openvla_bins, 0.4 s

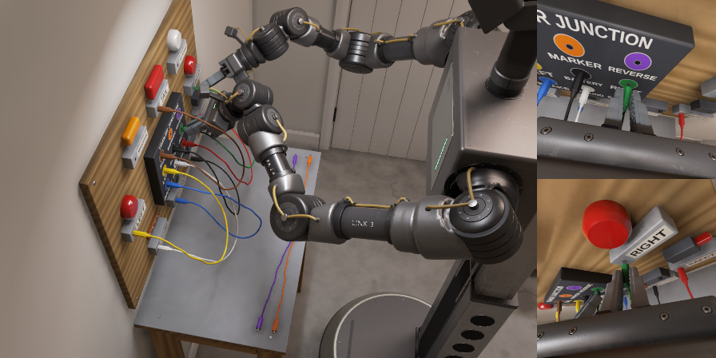R -168 -247 1494, -84 51 21, 13 -18 97, 11. L -194 -129 1422, -76 29 58, 19 -76 62, 11. Base. Camera 2198, 1 -63 -78

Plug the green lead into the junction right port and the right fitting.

118 127 130 128 127 129 0 118 127 129 129 126 132 12 128 128 128
